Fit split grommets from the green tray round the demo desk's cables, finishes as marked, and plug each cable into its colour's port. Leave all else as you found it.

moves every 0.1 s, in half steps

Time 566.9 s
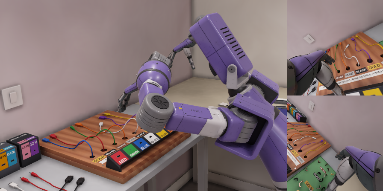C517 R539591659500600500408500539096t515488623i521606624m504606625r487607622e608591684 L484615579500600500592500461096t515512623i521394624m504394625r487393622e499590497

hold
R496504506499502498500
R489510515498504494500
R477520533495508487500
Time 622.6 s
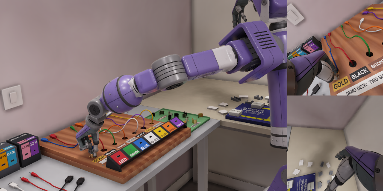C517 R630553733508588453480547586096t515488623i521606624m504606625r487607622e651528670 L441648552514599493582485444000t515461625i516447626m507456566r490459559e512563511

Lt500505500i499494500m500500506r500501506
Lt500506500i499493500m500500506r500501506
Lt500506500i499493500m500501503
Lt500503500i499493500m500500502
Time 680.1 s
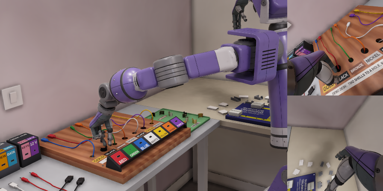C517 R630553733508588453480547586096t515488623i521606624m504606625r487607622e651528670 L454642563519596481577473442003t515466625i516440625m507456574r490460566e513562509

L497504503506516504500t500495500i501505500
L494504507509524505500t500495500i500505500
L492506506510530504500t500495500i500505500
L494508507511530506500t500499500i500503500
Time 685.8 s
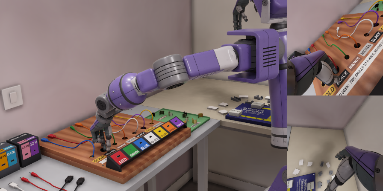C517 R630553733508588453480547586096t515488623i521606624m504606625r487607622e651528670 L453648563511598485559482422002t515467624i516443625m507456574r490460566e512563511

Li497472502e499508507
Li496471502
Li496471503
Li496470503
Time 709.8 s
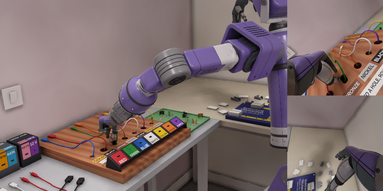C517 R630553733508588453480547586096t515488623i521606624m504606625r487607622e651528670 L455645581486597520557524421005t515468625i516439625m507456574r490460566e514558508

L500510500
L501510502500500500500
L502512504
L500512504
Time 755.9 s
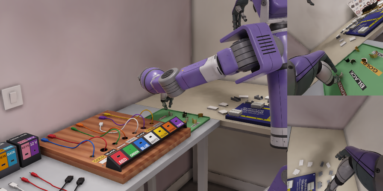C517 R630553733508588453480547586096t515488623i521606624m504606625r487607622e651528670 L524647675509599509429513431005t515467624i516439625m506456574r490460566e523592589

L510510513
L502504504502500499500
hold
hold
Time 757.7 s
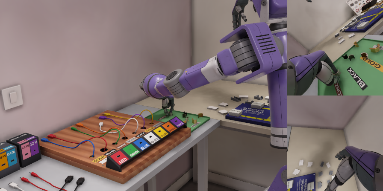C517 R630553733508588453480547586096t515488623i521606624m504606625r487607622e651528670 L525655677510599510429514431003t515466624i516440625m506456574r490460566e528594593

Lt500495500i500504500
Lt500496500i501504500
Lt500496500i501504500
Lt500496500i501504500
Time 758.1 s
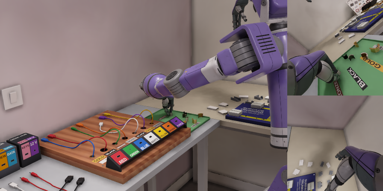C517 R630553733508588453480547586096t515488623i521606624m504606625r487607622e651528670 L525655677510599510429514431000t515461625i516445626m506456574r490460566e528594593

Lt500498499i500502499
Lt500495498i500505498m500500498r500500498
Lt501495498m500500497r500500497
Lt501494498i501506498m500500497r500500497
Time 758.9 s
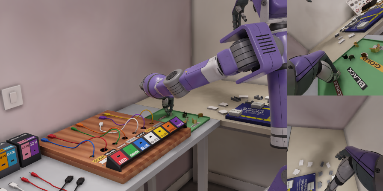C517 R630553733508588453480547586096t515488623i521606624m504606625r487607622e651528670 L525655677510599510429514431000t515460624i516446625m507456568r490460560e528594593

L500498500
L500492500
L500484500
L500474500e485486491
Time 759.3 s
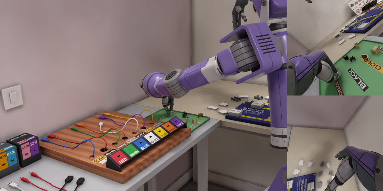C517 R630553733508588453480547586096t515488623i521606624m504606625r487607622e651528670 L525653677510599510429514431000t515460624i516446625m507456566r490459559e527594592

L493462488498498501500e471484473
L482448466497494503500
L470438443494488507500
L459430422492484508500
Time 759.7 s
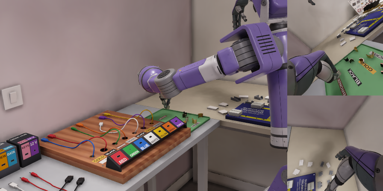C517 R630553733508588453480547586096t515488623i521606624m504606625r487607622e651528670 L520641668506600507433509427000t515460624i516446625m507456566r490459559e518591581

L454430409492480506500
L451434403492476506500
L450448404493466503500e463460390
L447464397496452500500e474458374
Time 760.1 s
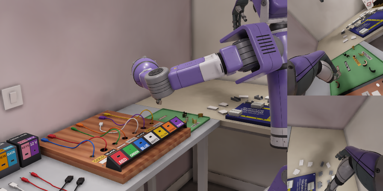C517 R630553733508588453480548586096t515488623i521606624m504606625r487607622e651528670 L508628647501600503451503413000t515460624i516446625m507456566r490459559e507583557

L445478393499440498500
L446490395504432498500
L446500395506428498500
L447500398506428498500
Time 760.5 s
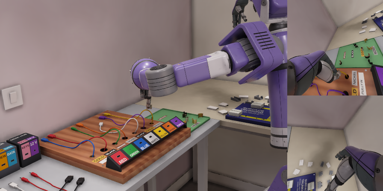C517 R630553733508588453480547586096t515488623i521606624m504606625r487607622e651528670 L496626624499600506500506400000t515460624i516446625m507456566r490459559e507573528

L448500400506428500500
L449500398507426501500
L450500400507428501500
L449500398505426502500
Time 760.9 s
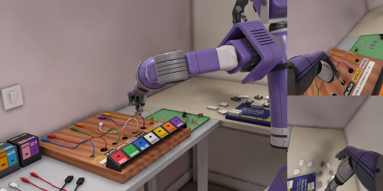C517 R630553733508588453480547586096t515488623i521606624m504606625r487607622e651528670 L485626602494599509552511415000t515460624i516446625m507456566r490459559e513558509

L450500404505430502500
L454500415506436504500
L463500431503448503500e517486478
L477500455501466502500
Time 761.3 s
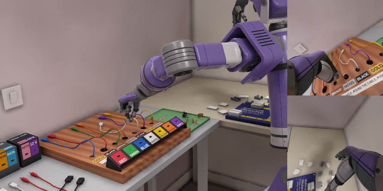C517 R630553733508588453480547586096t515488623i521606624m504606625r487607622e651528670 L476626585489599509582514444000t515460624i516446625m507456566r490459559e519550501

L486500476499480503500
L494500492
hold
L500500500500500500500
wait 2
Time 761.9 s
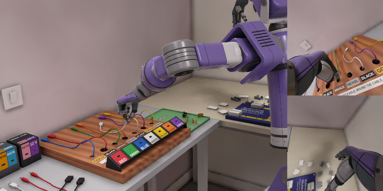C517 R630553733508588453480547586096t515488623i521606624m504606625r487607622e651528670 L475626583487599508585515449000t515460624i516446625m507456566r490459559e520550501

L502506504503502503500
L502516510509502505500
L505530517517504510500
L507542521522504512500
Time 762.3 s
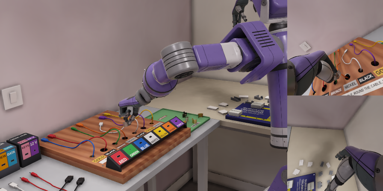C517 R630553733508588453480547586096t515488623i521606624m504606625r487607622e651528670 L475631586482597517583524449000t515460624i516446625m507456566r490459559e519552501

L507554517520504507500
L502562510513502499500
L495560504505500496500
L492554506500500494500
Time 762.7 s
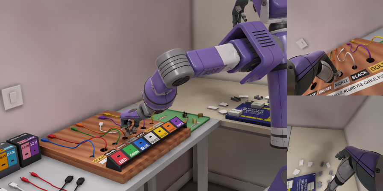C517 R630553733508588453480547586096t515488623i521606624m504606625r487607622e651528670 L475644588483596524582527450000t515460624i516446625m507456566r490459559e516558505

L489530509495500493500
L487506512490500496500
L491498510490500498500
L497498508
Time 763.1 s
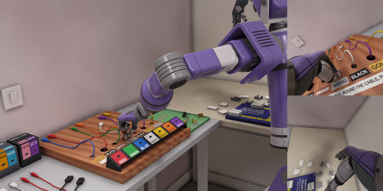C517 R630553733508588453480547586096t515488623i521606624m504606625r487607622e651528670 L473646590486597519583522449000t515460624i516446625m507456566r490459559e514561508

L497500503497500499500
L498500501
hold
hold
hold
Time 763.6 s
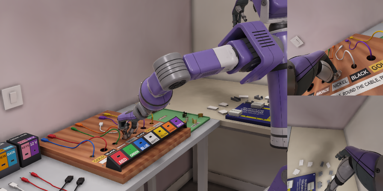C517 R630553733508588453480547586096t515488623i521606624m504606625r487607622e651528670 L473646591486597518583521449000t515460624i516446625m507456566r490459559e514562508

L500502500499498503500
L498502501497494503500
L501504502
L501504502
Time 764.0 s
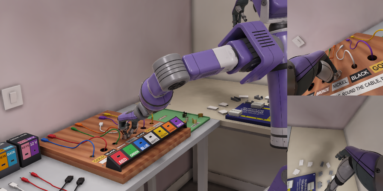C517 R630553733508588453480547586096t515488623i521606624m504606625r487607622e651528670 L473646591484597516584522451000t515460624i516446625m507456566r490459559e513562509

L498502501
L496500502501500497500
L496500502503500497500
L496502500505498496500
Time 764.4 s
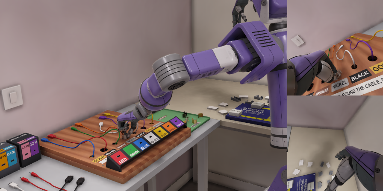C517 R630553733508588453480547586096t515488623i521606624m504606625r487607622e651528670 L472647591486597518585521451000t515460624i516446625m507456566r490459559e513563509

L497502497505498496500
L498502496504500498500
L499502498505500502500
L502504499
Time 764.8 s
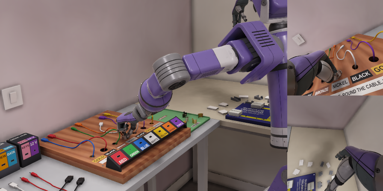C517 R630553733508588453480547586096t515488623i521606624m504606625r487607622e651528670 L472647591486597521585522452000t515460624i516447625m507456566r490459559e513562509

L502504499503500503500
L501504502502500506500
L502504504494500507500
L504502505487500505500
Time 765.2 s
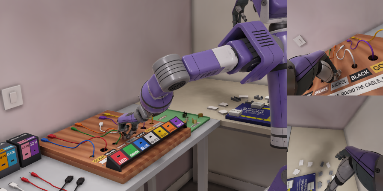C517 R630553733508588453480547586096t515488623i521606624m504606625r487607622e651528670 L472648591483597519584525452000t515460624i516447625m507456566r490459559e513563509

L502500504481502497500
L497502503478502488500
L497502503475500482500
L497502503476500478500
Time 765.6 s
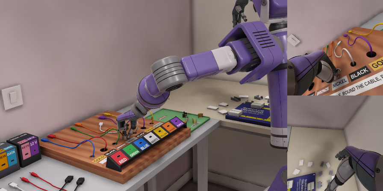C517 R630553733508588453480547586096t515488623i521606624m504606625r487607622e651528670 L472648591492600503585508449000t515460624i516447625m507456566r490459559e512564512

L495504504477500475500
L497506503477500475500
L501506502484500483500
hold
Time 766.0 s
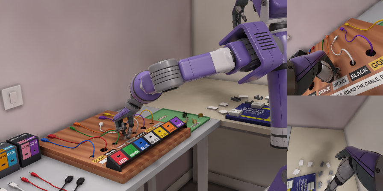C517 R630553733508588453480547586096t515488623i521606624m504606625r487607622e651528670 L472648591506599490585490449000t515460624i516447625m507456566r490459559e510567517

hold
L502504499
hold
hold
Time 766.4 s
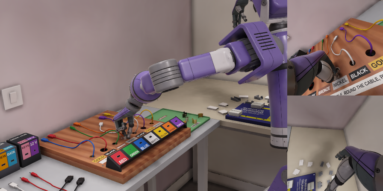C517 R630553733508588453480547586096t515488623i521606624m504606625r487607622e651528670 L472648591506599490585490449000t515460624i516446625m507456566r490459559e510567517

hold
hold
hold
hold
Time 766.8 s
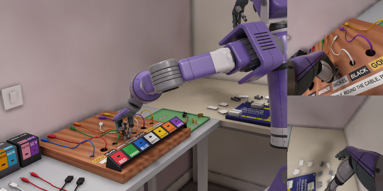C517 R630553733508588453480547586096t515488623i521606624m504606625r487607622e651528670 L472648591506599490585490449000t515460624i516446625m507456566r490459559e510567517

hold
hold
hold
hold
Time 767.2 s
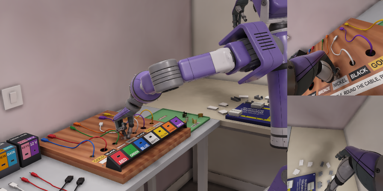C517 R630553733508588453480547586096t515488623i521606624m504606625r487607622e651528670 L472648591506599490585489449000t515460624i516446625m507456566r490459559e510567517

hold
hold
Li501505499
Lt500498499i500501499m500500502r500500502
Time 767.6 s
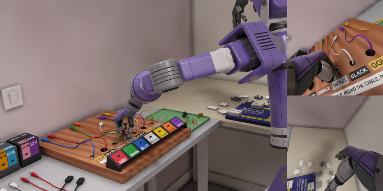C517 R630553733508588453480547586096t515488623i521606624m504606625r487607622e651528670 L472648591506599490585489449000t515460624i516446625m507456566r490459559e510567517

Lt500504500i500496500m500502504r500501505
Lt500507500i499493500m500502505r500501506
Lm500501504r500501505
Li499494501
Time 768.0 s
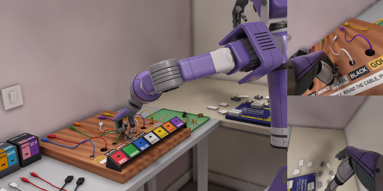C517 R630553733508588453480547586096t515488623i521606624m504606625r487607622e651528670 L473648591506599490585489449002t515467624i516441625m507458572r490460566e510567517

Li499495501m500499502r500500501
Li499496501
L500500500
L500498500
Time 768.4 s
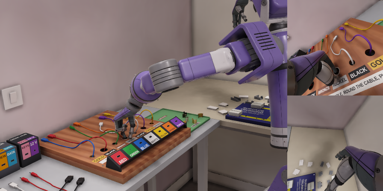C517 R630553733508588453480547586096t515488623i521606624m504606625r487607622e651528670 L473648591506599490585489449005t515467624i515439626m507457574r490460567e510567517

L500498500
L500494500
L500490500
L500484500
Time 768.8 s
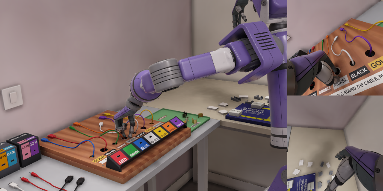C517 R630553733508588453480547586096t515488623i521606624m504606625r487607622e651528670 L473647591506599490585489449006t515467624i515437626m507457574r490460567e510567516

L502480499i500501500
L506480493i500502499
L508484488
L509492490i500501500
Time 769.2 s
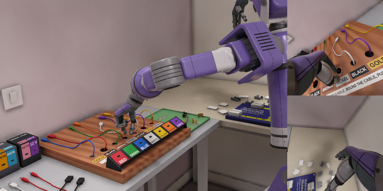C517 R630553733508588453480547586096t515488623i521606624m504606625r487607622e651528670 L474643590506599490585489449005t515467624i515439625m507457574r490460567e511564514

L508498492
hold
hold
L498500501499504498500
